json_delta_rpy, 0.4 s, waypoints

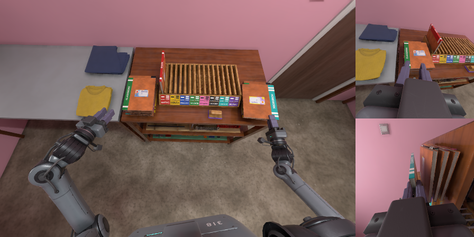R 405 -561 117, 99 -16 -4, -6 -13 -99, 12. L 495 273 255, 83 -34 -44, -37 -93 1, 28. Base. Camera 215 -8 789, 36 -5 -93, -14 -99 0

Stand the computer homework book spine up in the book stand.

{"right": {"position": {"x": 33.5, "y": 113.5, "z": 62.1}, "rotation": {"roll": -23.6, "pitch": 6.1, "yaw": 1.2}, "grip": 0.00}, "left": {"position": {"x": 0.3, "y": 0.2, "z": 0.2}}, "base": {"forward": 0.0, "left": 0.2, "turn_left": 0.0}}
